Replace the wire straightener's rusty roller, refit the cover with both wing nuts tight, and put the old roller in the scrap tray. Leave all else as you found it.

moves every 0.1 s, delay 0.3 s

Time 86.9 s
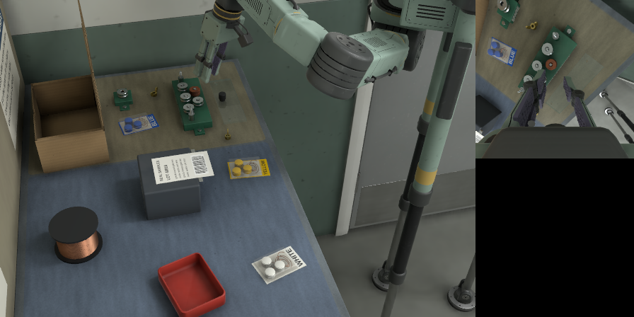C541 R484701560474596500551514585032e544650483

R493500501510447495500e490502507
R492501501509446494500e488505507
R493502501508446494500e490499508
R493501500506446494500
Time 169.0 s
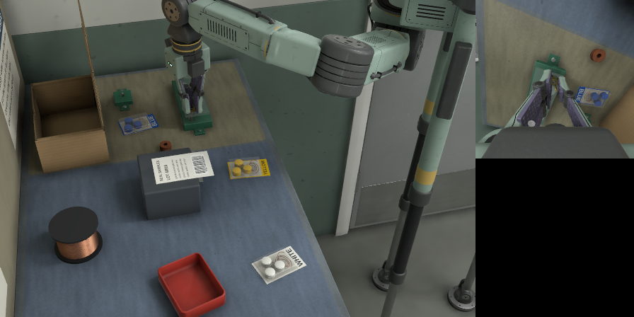C541 R474708535500600500410500457010e547650481

R501500501500563499500e495516498
R501500500500563499500
R501500500500562499500e496515498
R501500500500562499500e496513499
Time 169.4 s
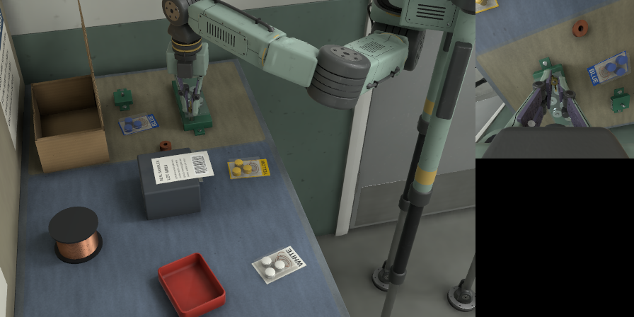C541 R474708535500600500409500542010e545657480

R501500500500562499500
R501500500500564499500e499506499
R501500500500562499500e502494500
R501500499500562500500e501497500
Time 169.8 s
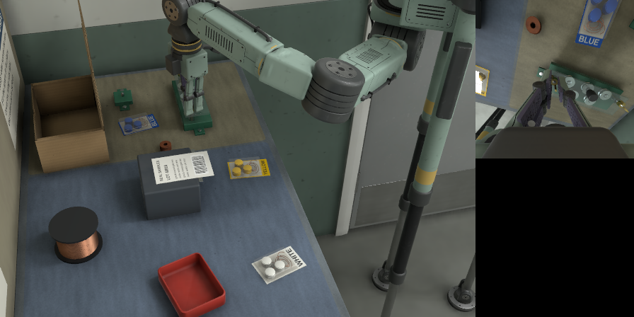C541 R474708535500600500476500597010e544663479

R501500499500562499500
R501500499500563499500e501497500
R501500499500563500500e502494500
R501500499500563500500e501501499
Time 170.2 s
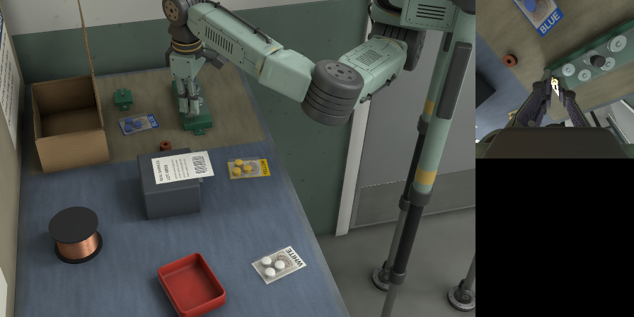C541 R475708535500600500559500580010e544664479

R500500499500563500500e499503500
R500500499500562500500e502496500
R500500499500563500500e501498500
R500500499500563500500
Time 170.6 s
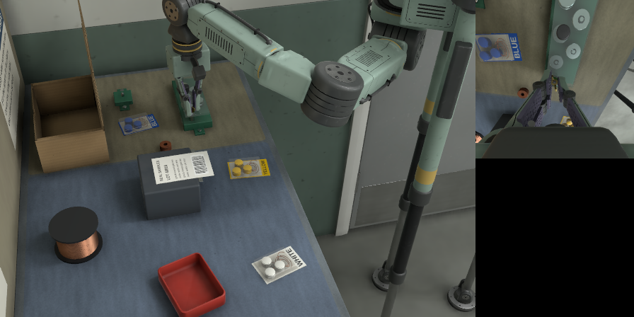C541 R475708535500600500599500515010e544663479

R500500499500562500500e501497500
R500500499500562500500e502495500
R500500499500563500500e499503500
R500500500500563499500e496511500
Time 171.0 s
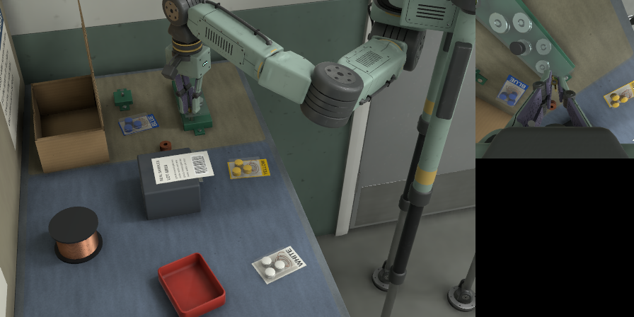C541 R475708535500600500574500433010e544664479

R500500500501562499500e495511501
R500500500501560499500
R500500500500538500500
R500500500500515500500
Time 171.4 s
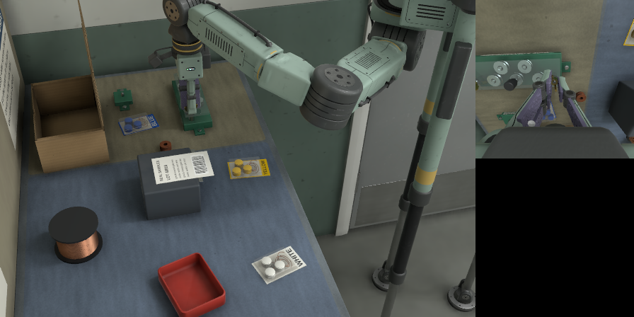C541 R475708535500600500495500400010e543666479

hold
hold
R500500500500475500533e502492500
R501500500500451500500
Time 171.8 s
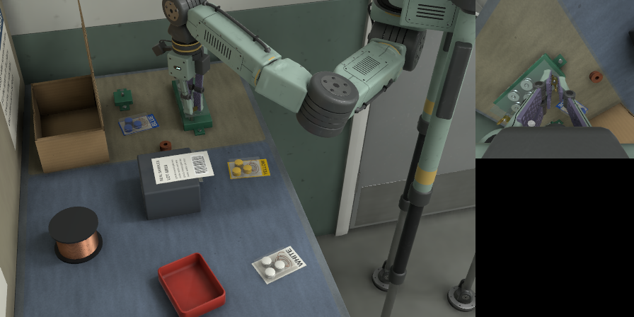C541 R474708535500600500452500412010e542669479

R501500500500438500500e504487500
R500500500500438500500
R500500500500438500500e504485501
R500500500500437500500
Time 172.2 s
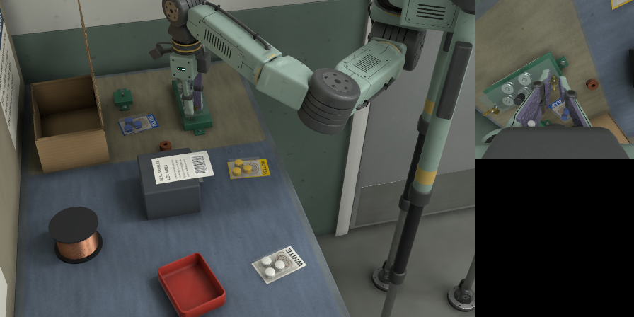C541 R475708535500600500493500400022e543665479

R500500500500438500500e504486501
R500500500500439501500e505485501
R500499500500438501500
R501500500500438500500e504483503
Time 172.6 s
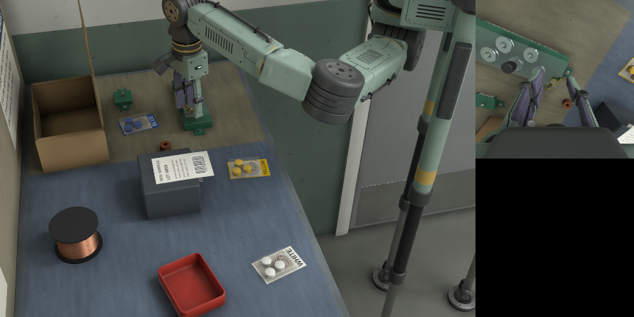C541 R475708535500600500573500432043e545660480

R500500501500438500500
R500500501500439500500e504481505
R500500500500438500500e501494502
R500499500500438500500
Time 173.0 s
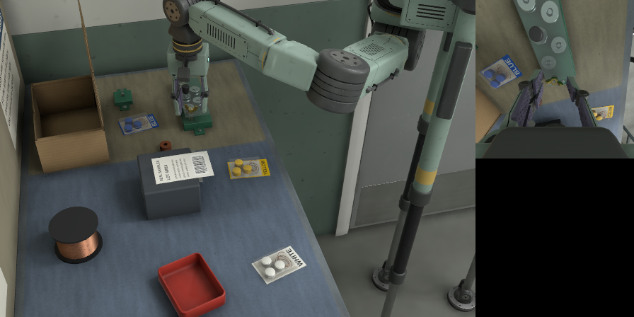C541 R475708535500600500597500524043e547653480

R499500500500438500500
R500500500500437500500e499501500
R500500500500438500500
R499500500500438500500e498505499
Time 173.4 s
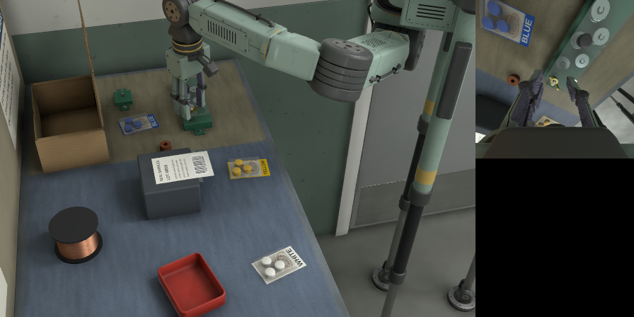C541 R475708535500600500544500590043e547650481

R499500500499437500500
R500500500499438500500e500496502
R500500500500437500500e500501500
R500500500500439501500
